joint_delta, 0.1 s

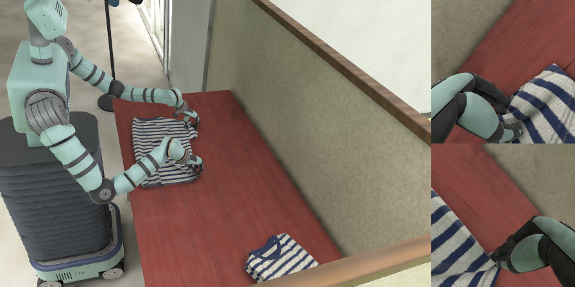R joints 27 27 -15 98 39 -84 51, 556 -232 833, 8 1 -100, 100 0 8, 0, tips 7 38 103, 17 36 103, 3 43 107. L joints 46 12 -23 71 31 -81 56, 619 108 814, 0 0 -100, -100 0 0, 29, tips 12 -18 105, 17 -60 106, 4 -58 105. Torso joints 256. Base. Camera 254 -1164 1818, 29 71 -64, 95 -28 11

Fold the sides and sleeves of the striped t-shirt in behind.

R501500500500500500500500t507513495i499493496m501491495 L494500499505501497501489t500494499i500508499m500505500 B500500500
